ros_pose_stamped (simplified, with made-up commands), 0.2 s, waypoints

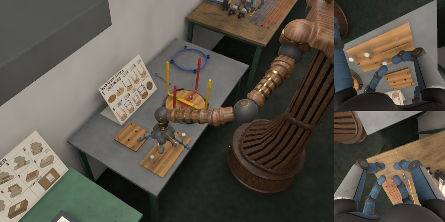R 539 -485 390, 0 0 -100, 43 -90 0, 40, tips 0 -30 179, 30 0 179, 0 30 179, -29 0 178. L 501 797 143, -1 -2 -100, -38 92 -1, 22, tips 0 21 163, 146 0 157, 0 -21 163, -145 0 158. Base. Camera -42 1617 1579, 35 -55 -75, -84 -54 1
right_pose: {position: {x: 0.5395, y: -0.4851, z: 0.3895}, orientation: {x: -0.975, y: -0.221, z: 0.000, w: 0.000}}
right_gripper: {position: 0.0399}
right_thumb: {thumb_x: 0.0000, thumb_y: -0.0298, thumb_z: 0.1786}
right_index: {index_x: 0.0300, index_y: -0.0002, index_z: 0.1787}
right_middle: {middle_x: -0.0001, middle_y: 0.0297, middle_z: 0.1785}
right_ring: {ring_x: -0.0293, ring_y: -0.0001, ring_z: 0.1785}
left_pose: {position: {x: 0.5011, y: 0.7972, z: 0.1429}, orientation: {x: 0.194, y: -0.981, z: 0.007, w: 0.005}}
left_gripper: {position: 0.0224}
left_thumb: {thumb_x: 0.0000, thumb_y: 0.0211, thumb_z: 0.1627}
left_index: {index_x: 0.1459, index_y: -0.0001, index_z: 0.1573}
left_middle: {middle_x: -0.0002, middle_y: -0.0209, middle_z: 0.1631}
left_ring: {ring_x: -0.1455, ring_y: 0.0002, ring_z: 0.1577}
base: {forward: 0.0000, left: 0.0000, turn_left: 0.000}

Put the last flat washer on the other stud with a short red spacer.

right_pose: {position: {x: 0.5393, y: -0.4851, z: 0.3889}, orientation: {x: -0.975, y: -0.221, z: 0.000, w: 0.001}}
right_gripper: {position: 0.0400}
right_index: {index_x: 0.0301, index_y: -0.0002, index_z: 0.1787}
right_middle: {middle_x: -0.0001, middle_y: 0.0298, middle_z: 0.1785}
right_ring: {ring_x: -0.0294, ring_y: -0.0001, ring_z: 0.1784}
left_pose: {position: {x: 0.4893, y: 0.8196, z: 0.0976}, orientation: {x: 0.199, y: -0.980, z: 0.004, w: 0.002}}
left_gripper: {position: 0.0222}
left_thumb: {thumb_x: 0.0000, thumb_y: 0.0211, thumb_z: 0.1626}
left_index: {index_x: 0.1455, index_y: -0.0001, index_z: 0.1576}
left_middle: {middle_x: -0.0002, middle_y: -0.0209, middle_z: 0.1633}
base: {forward: 0.0000, left: 0.0002, turn_left: 0.000}
